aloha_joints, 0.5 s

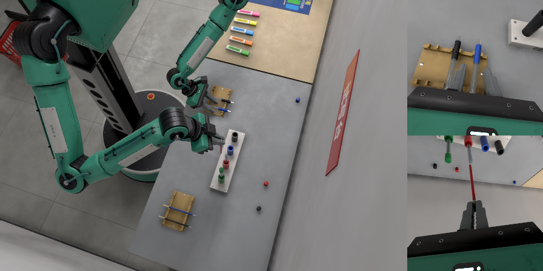R joints 27 39 -26 119 46 -81 10, 591 -211 1149, 52 33 -79, -53 85 0, 5. L joints 58 11 -124 100 7 -88 -52, 455 21 878, 71 9 -70, 13 -99 0, 34. Torso joints 864. Base. Camera 758 -579 2142, -21 34 -92, 90 43 -4
[1.018, 0.197, -2.165, 1.752, 0.125, -1.538, -0.907, 0.31, 0.466, 0.686, -0.461, 2.085, 0.802, -1.408, 0.181, 0.04, 0.864, 0.000, 0.000, 0.000]

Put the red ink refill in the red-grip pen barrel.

[1.011, 0.195, -2.167, 1.737, 0.120, -1.526, -0.905, 0.31, 0.484, 0.646, -0.494, 2.024, 0.767, -1.380, 0.164, 0.00, 0.864, 0.000, 0.000, 0.000]
